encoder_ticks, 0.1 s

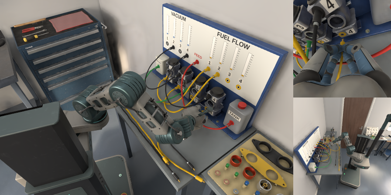R joints 98 37 47 98 -61 16 116, -38 -650 60, 57 -62 -54, -44 33 -84, 5, tips 0 -9 159, 10 0 160, 0 16 157, -16 0 157. Torso joints 549. Base. Camera -591 -283 800, 70 -14 -70, -26 -96 -7
3158,2466,2581,3165,1357,2224,3366,5,0,-9,159,10,0,160,0,16,157,-16,0,157,549,0,0,2048

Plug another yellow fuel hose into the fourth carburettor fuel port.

3167,2437,2608,3104,1347,2243,3394,0,0,1,155,-3,0,153,0,9,153,-9,0,153,549,0,0,2048
